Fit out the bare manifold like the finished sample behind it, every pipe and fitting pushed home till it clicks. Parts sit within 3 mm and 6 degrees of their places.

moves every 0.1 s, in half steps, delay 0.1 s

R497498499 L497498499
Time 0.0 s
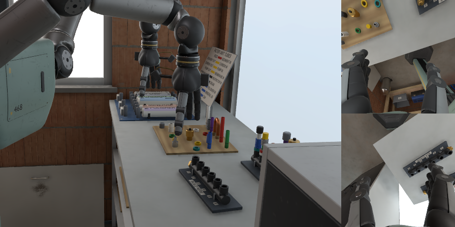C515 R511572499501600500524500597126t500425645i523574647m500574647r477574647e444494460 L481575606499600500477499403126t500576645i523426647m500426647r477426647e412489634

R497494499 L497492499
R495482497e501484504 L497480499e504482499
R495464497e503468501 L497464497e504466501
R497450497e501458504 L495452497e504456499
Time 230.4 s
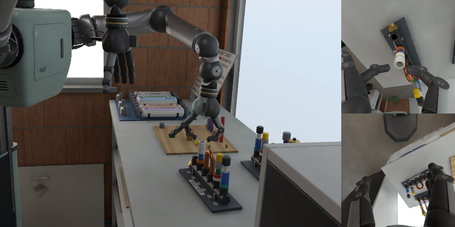C515 R464551514500600500521500598126t500425645i523574647m500574647r477574647e429465447 L528606556491599488597506477032t500526629i523400631m500476630r477401633e491511621

Li500497498
hold
hold
Lt500497500m500503500
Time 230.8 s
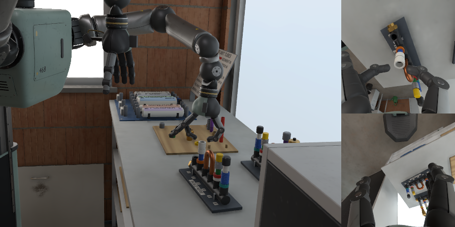C515 R464551514500600500521500598126t500425645i523574647m500574647r477574647e429465447 L528606556491599488597506477032t500526629i523398630m500476630r477402633e491511621

Lt500495500m500505500
hold
Lt500496500m500505500
Lt500497500m500505500
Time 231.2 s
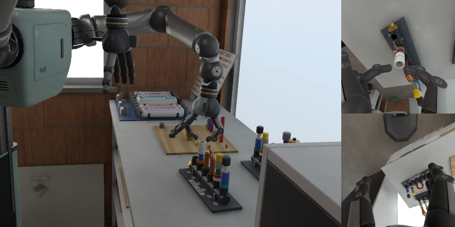C515 R464551514500600500521500598126t500425645i523574647m500574647r477574647e429465447 L528606556491599488597506477023t500522629i523398629m500481630r477402633e491511621

Lt500497500
Lt500497500m500505501
Lt500496500m500505501
Lt500496499m500505500
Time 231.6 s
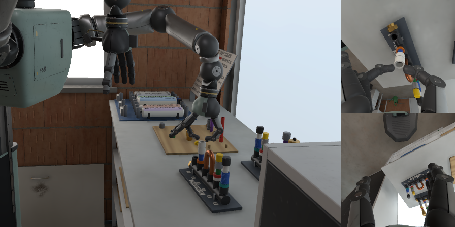C515 R464551514500600500521500598126t500425645i523574647m500574647r477574647e429465447 L528606556491599488597506477015t500518630i523398629m500487631r477402633e491511621

Lt500496499m500506499
Lt500496500m500506500
Lt500496500m500505500
Lt500496500m500505500
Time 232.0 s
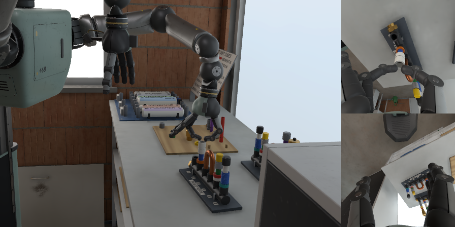C515 R464551514500600500521500598126t500425645i523574647m500574647r477574647e429465447 L528606556491599488597506477005t500515629i523398629m500492631r477402633e491511621

Lt500495500m500503500
Lt500495500
L496502501497502499500t500495500
L496518501t500497499
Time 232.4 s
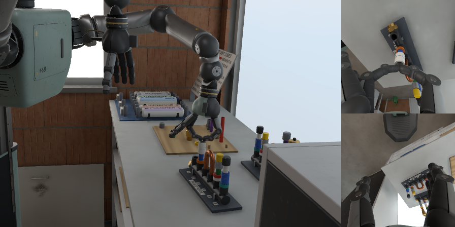C515 R464551514500600500521500598126t500425645i523574647m500574647r477574647e429465447 L528606556491599488597506477000t500510630i523398629m500495631r477402633e491511621

L496544499t500498498i500502502m500504497r500497497
L496550499t500495496i500505504m500510494r500499499
L496546501t500488492i500506505m500523486r500501500
Lt500481487i500506505m500531476r500502502
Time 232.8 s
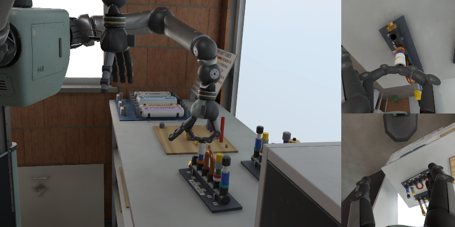C515 R462551514501600500521500598126t500425645i523574647m500574647r477574647e429465447 L528609556493599486597504476000t500507625i523402633m500495626r477404635e491514621

Lt500480487i500506505m500533475r500503503
Lt500481488i500506505r500503502
L498526501t500484491i500504503m500530480r500502501
L498504501t500496498i500498498m500515493r500496497
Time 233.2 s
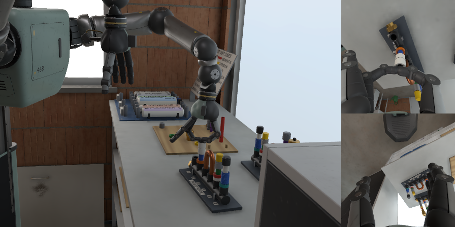C515 R463551514500600500521500598126t500425645i523574647m500574647r477574647e429465447 L528609556492599487597505476000t500506624i523407638m500494626r477410639e492513621

L498486501t500510504i500495496m500494503r500489491
L498472501t500515505i500493494m500485504r500487490
L497456518499494498500i500494495r500492493
L501446546499486498500t500509501i500495496r500493494
